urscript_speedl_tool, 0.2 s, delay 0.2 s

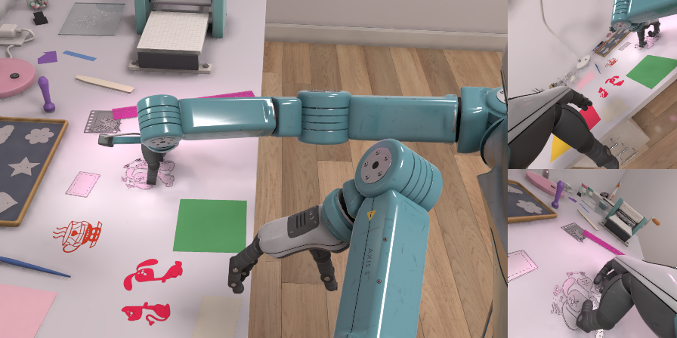R -170 727 843, -12 99 0, -1 0 100, 22, tips 16 21 106, 17 72 107, 6 44 71. L 58 589 472, 0 100 1, 100 0 -4, 96, tips 15 12 123, 21 -106 124, 4 -106 125. Camera 722, 2 65 76, 100 -3 0

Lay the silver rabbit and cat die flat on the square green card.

speedl(in_tool([0.003, -0.001, -0.020, 0.00, 0.00, 0.00]), a=5) # right
rq_move(236) # right
set_thumb([0.000, 0.000, 0.000]) # right
set_index([0.000, 0.000, 0.000]) # right
set_middle([0.000, 0.000, -0.010]) # right
speedl(in_tool([0.000, 0.000, 0.000, 0.00, 0.00, 0.00]), a=5) # left
rq_move(0) # left
set_thumb([0.000, 0.000, 0.000]) # left
set_index([0.000, 0.000, 0.000]) # left
set_middle([0.000, 0.000, 0.000]) # left
